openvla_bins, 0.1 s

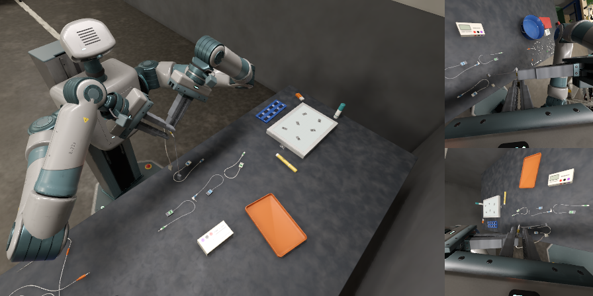R -170 -50 745, 53 28 80, -67 72 19, 18. L -169 -71 770, -52 81 28, -64 -15 -75, 7. Camera 889, 8 -64 -76

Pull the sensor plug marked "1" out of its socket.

129 128 129 128 128 128 37 128 128 128 128 128 128 0
